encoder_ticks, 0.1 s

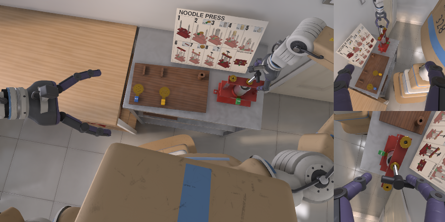R joints 94 67 -111 103 -73 -2 132, 328 -448 1101, 0 1 -100, 99 -13 0, 63, tips 0 -41 146, 0 38 146. L joints 101 53 -60 128 -59 34 -172, 289 97 1428, -3 -77 -64, -100 5 -1, 126, tips 0 75 146, 0 -74 147. Torso joints 754. Base. Camera 134 -27 1921, 19 -4 -98, -25 -97 0
3121,2816,782,3222,1223,2024,3553,63,0,-41,146,0,38,146,3192,2651,1360,3501,1372,2433,94,126,0,75,146,0,-74,147,754,0,0,2048

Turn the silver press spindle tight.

3125,2862,777,3205,1224,2027,3436,67,0,-40,146,0,43,146,3192,2652,1361,3503,1373,2433,96,126,0,75,146,0,-74,147,754,0,0,2048
